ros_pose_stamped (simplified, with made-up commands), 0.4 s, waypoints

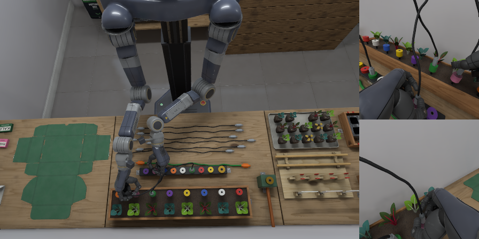R 710 -194 138, 51 49 -71, 69 -72 0, 8, tips 18 31 107, 18 64 108, 6 43 74, -10 40 66, -21 39 59. L 598 -127 74, 50 -49 -71, -70 -71 -1, 8, tips 18 -31 107, 18 -64 108, 6 -43 74, -10 -41 66, -21 -39 59. Base. Camera 760 55 1143, -37 -4 -93, 2 100 -5
right_pose: {position: {x: 0.7095, y: -0.1942, z: 0.1378}, orientation: {x: -0.858, y: -0.343, z: -0.355, w: 0.144}}
right_gripper: {position: 0.0079}
right_thumb: {thumb_x: 0.0180, thumb_y: 0.0306, thumb_z: 0.1065}
right_index: {index_x: 0.0178, index_y: 0.0637, index_z: 0.1078}
right_middle: {middle_x: 0.0062, middle_y: 0.0432, middle_z: 0.0741}
right_ring: {ring_x: -0.0098, ring_y: 0.0403, ring_z: 0.0656}
right_little: {little_x: -0.0215, little_y: 0.0394, little_z: 0.0592}
left_pose: {position: {x: 0.5980, y: -0.1272, z: 0.0740}, orientation: {x: 0.857, y: -0.351, z: 0.351, w: 0.140}}
left_gripper: {position: 0.0078}
left_thumb: {thumb_x: 0.0180, thumb_y: -0.0307, thumb_z: 0.1068}
left_index: {index_x: 0.0176, index_y: -0.0639, index_z: 0.1077}
left_middle: {middle_x: 0.0061, middle_y: -0.0431, middle_z: 0.0737}
left_ring: {ring_x: -0.0096, ring_y: -0.0407, ring_z: 0.0657}
left_little: {little_x: -0.0213, little_y: -0.0392, little_z: 0.0594}
base: {forward: 0.0000, left: 0.0000, turn_left: 0.000}

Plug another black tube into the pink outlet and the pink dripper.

right_pose: {position: {x: 0.7095, y: -0.1982, z: 0.1378}, orientation: {x: -0.857, y: -0.343, z: -0.357, w: 0.144}}
right_gripper: {position: 0.0004}
right_thumb: {thumb_x: 0.0170, thumb_y: 0.0356, thumb_z: 0.1065}
right_index: {index_x: 0.0188, index_y: 0.0579, index_z: 0.1079}
right_middle: {middle_x: 0.0062, middle_y: 0.0433, middle_z: 0.0744}
right_ring: {ring_x: -0.0099, ring_y: 0.0405, ring_z: 0.0651}
right_little: {little_x: -0.0207, little_y: 0.0395, little_z: 0.0593}
left_pose: {position: {x: 0.6000, y: -0.1273, z: 0.0740}, orientation: {x: 0.857, y: -0.351, z: 0.351, w: 0.140}}
left_gripper: {position: 0.0004}
left_thumb: {thumb_x: 0.0180, thumb_y: -0.0356, thumb_z: 0.1058}
left_index: {index_x: 0.0185, index_y: -0.0578, index_z: 0.1078}
left_middle: {middle_x: 0.0057, middle_y: -0.0433, middle_z: 0.0735}
left_ring: {ring_x: -0.0096, ring_y: -0.0407, ring_z: 0.0658}
left_little: {little_x: -0.0209, little_y: -0.0392, little_z: 0.0590}
base: {forward: -0.0001, left: 0.0000, turn_left: -0.001}
